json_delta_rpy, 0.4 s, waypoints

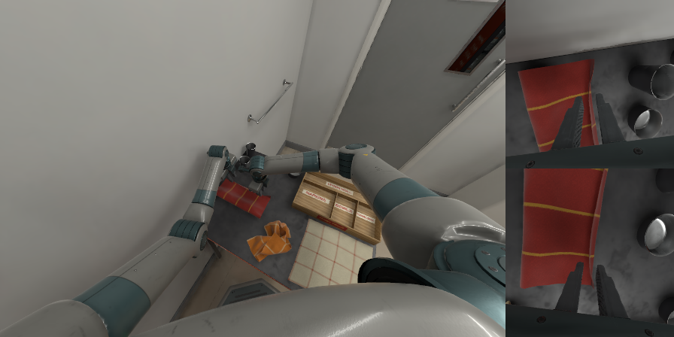R 591 -159 859, 13 -11 -99, 75 -65 17, 22. L 701 -23 877, 20 -17 -97, 73 -64 26, 22. Base. Head -12 50. Camera 132 -18 1634, 62 -13 -77, -21 -98 0

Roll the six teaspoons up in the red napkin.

{"right": {"position": {"x": -13.7, "y": 17.6, "z": 18.7}, "rotation": {"roll": 2.7, "pitch": 3.4, "yaw": 0.0}, "grip": 0.35}, "left": {"position": {"x": -60.2, "y": 41.0, "z": 25.1}, "rotation": {"roll": -6.1, "pitch": -7.1, "yaw": 0.4}}, "base": {"forward": 0.2, "left": 0.0, "turn_left": 0.0}}
